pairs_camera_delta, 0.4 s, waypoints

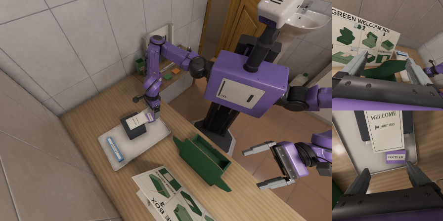R -82 5 882, -7 62 78, -53 -69 49, 88. L 274 182 467, -90 38 20, -35 -92 18, 94. Base. Camera 844, -2 -56 -83

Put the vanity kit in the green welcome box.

R: position x=-34 y=-12 z=+9 rotation rx=+1.0 ry=+4.7 rz=+7.3 grip=-1 | L: position x=+0 y=+0 z=+0 | base forward=+0 left=+0 turn_left=+0.0
